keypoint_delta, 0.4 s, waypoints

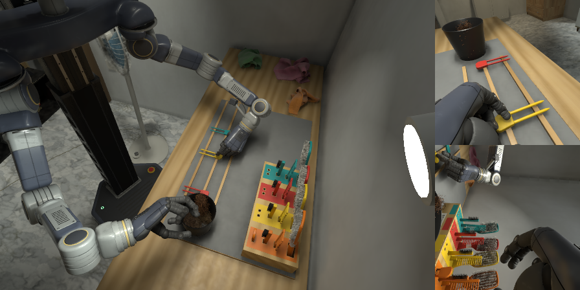R -45 598 236, 88 47 -10, 29 -35 89, 34, tips 15 22 124, 23 71 125, 6 71 125, -10 41 66, -21 39 60. L 43 808 636, -47 87 16, 36 2 93, 23, tips 15 -21 124, 15 -73 125, 7 -44 74, -10 -40 66, -21 -39 60. Base. Camera 850, 3 78 63, 100 -4 0

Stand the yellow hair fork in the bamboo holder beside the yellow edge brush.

R500500500t500500500m500500500r500500499l500500500 L509503496501500502501500502t500500500i500500500m500500500r500500500l500500500 B500500500
